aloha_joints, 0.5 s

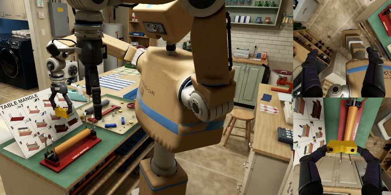R joints 115 36 -121 90 -75 20 5, 431 -328 251, 0 -1 -100, -72 69 0, 70, tips 0 -44 146, 0 42 147. L joints 165 10 -141 91 -69 71 -121, 340 230 521, 0 0 -100, 0 -100 0, 126, tips 0 75 146, 0 -74 147. Torso joints 687. Base. Camera 397 712 725, -35 -86 -38, -93 36 4
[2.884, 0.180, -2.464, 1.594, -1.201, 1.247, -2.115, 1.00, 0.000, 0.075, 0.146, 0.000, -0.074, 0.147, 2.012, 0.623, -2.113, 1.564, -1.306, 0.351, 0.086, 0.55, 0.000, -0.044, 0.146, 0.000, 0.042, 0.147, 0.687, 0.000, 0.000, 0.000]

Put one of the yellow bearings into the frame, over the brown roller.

[2.885, 0.181, -2.463, 1.596, -1.202, 1.248, -2.114, 1.00, 0.000, 0.075, 0.146, 0.000, -0.074, 0.147, 1.867, 0.173, -2.133, 0.997, -1.293, 0.511, 0.102, 0.44, 0.000, -0.027, 0.144, 0.000, 0.015, 0.142, 0.687, 0.000, 0.000, 0.000]
